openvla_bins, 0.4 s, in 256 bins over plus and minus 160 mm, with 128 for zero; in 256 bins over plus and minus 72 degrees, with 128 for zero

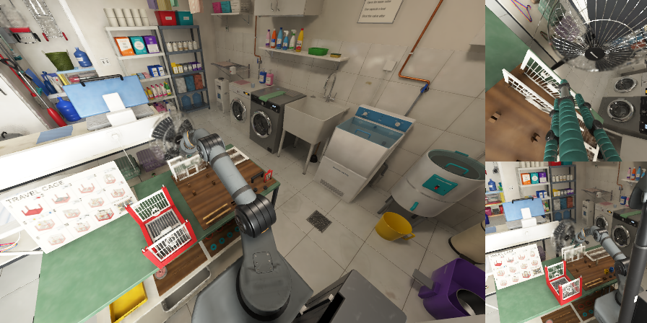R -370 -59 1061, -41 19 89, -45 -89 -2, 41. Base. Camera 847, 0 -75 -66

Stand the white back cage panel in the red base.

122 129 137 128 127 127 81 128 128 128
